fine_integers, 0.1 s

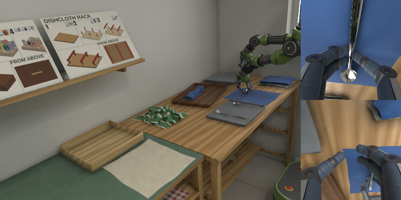R 594 -178 129, -2 -1 -100, -100 0 2, 20, tips 0 -19 146, 12 18 146, -12 18 146. L 519 1 25, -4 -19 -98, 100 -1 -3, 4, tips 0 11 145, 12 -10 146, -12 -10 147. Base. Camera -188 1542 635, 70 -63 -35, -70 -71 -12
59438,-17834,12908,22037,-22076,-167,1996,0,-1924,14551,1151,1774,14647,-1152,1791,14640,51894,104,2460,21434,21305,-2414,358,0,1072,14508,1151,-1033,14632,-1151,-960,14666,0,0,0

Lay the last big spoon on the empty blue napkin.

59443,-17825,12910,22038,-22049,-190,2038,0,-1872,14503,1152,1810,14658,-1151,1827,14651,51846,163,2361,21407,21317,-2424,0,0,756,14382,1151,-654,14505,-1152,-623,14519,16,-4,0
